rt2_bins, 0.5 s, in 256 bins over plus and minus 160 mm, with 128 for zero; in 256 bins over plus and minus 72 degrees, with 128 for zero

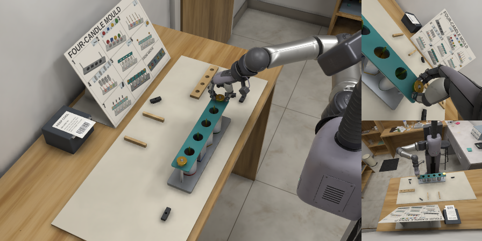R 439 -223 121, -1 0 -100, 100 -1 -1, 23, tips 10 22 104, 20 57 105, 5 57 105, -9 35 49. Base. Camera 123 739 1063, 30 -63 -72, -90 -43 0

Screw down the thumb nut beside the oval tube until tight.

0 128 128 129 128 128 74 230 128 129 128 128 128 128 128 128 127 128 128 127 128 128 128
